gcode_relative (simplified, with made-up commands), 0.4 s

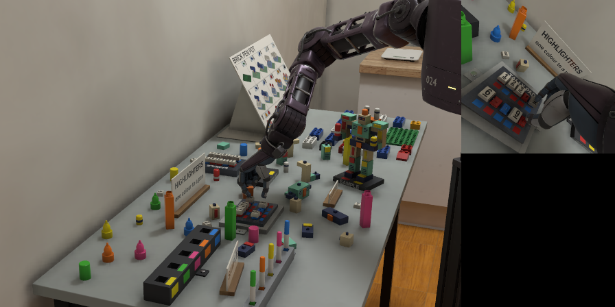R 364 -337 829, -8 8 -99, 70 -70 -12, 16, tips 12 18 105, 13 57 104, 5 37 62, -8 34 55, -18 33 50. Base. Camera 1092 1074 1519, -40 -85 -35, -91 42 1

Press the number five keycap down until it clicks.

G91 G1 X-0.3 Y-0.7 Z-5.4 A0.0 B0.0 C0.0 S18.2
M100 (index) -0.1 2.6 0.8
